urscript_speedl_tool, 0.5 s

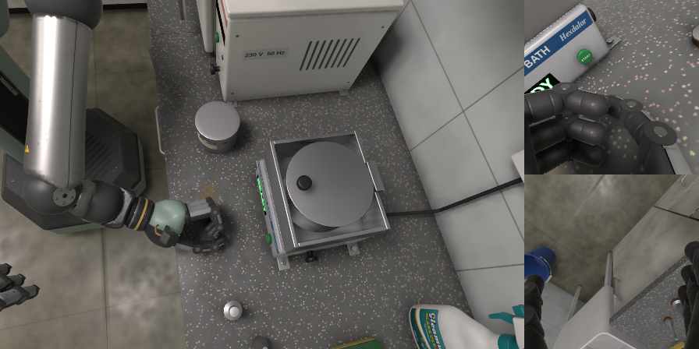R -285 445 -46, 0 100 0, 55 0 84, 126, tips 0 -75 145, 23 74 147, 0 74 147, -23 74 147. L 2 658 107, 90 40 -19, -38 46 -81, 0, tips 0 0 145, 23 -11 108, 0 -12 109, -23 -11 108. Camera 1547, 12 93 35, 99 -13 0

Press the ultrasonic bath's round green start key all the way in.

speedl(in_tool([0.000, 0.000, 0.000, 0.00, 0.00, 0.00]), a=5) # right
rq_move(0) # right
set_thumb([0.000, 0.000, 0.000]) # right
set_index([0.000, 0.000, 0.000]) # right
set_middle([0.000, 0.000, 0.000]) # right
set_ring([0.000, 0.000, 0.000]) # right
speedl(in_tool([0.012, -0.010, 0.026, 0.01, -0.01, 0.00]), a=5) # left
rq_move(255) # left
set_thumb([0.000, 0.000, 0.000]) # left
set_index([0.000, 0.000, 0.000]) # left
set_middle([0.000, 0.000, 0.000]) # left
set_ring([0.000, 0.000, 0.000]) # left
